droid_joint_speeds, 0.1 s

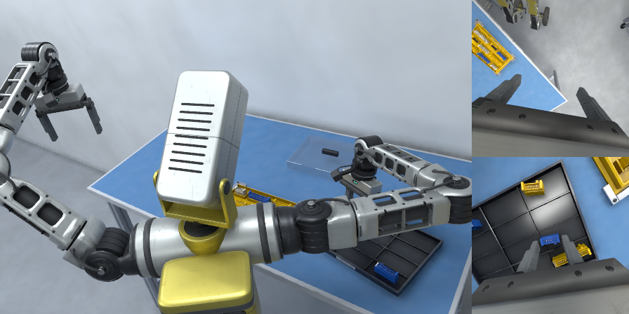R joints 82 89 -89 114 -78 85 -97, 314 -372 53, -13 22 -97, 87 50 0, 45. L joints 169 42 -139 79 -43 115 -157, 347 328 439, 0 0 -100, 0 100 0, 110. Torso joints 387. Base. Camera -566 -153 927, 82 8 -57, -2 -99 -17

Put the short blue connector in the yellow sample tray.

[-0.09, -0.03, -0.06, 0.00, -0.06, -0.14, 0.00, 0.59, 0.00, 0.00, 0.00, 0.00, 0.00, 0.00, 0.00, 0.00, 0.000, 0.000, 0.000, 0.00]
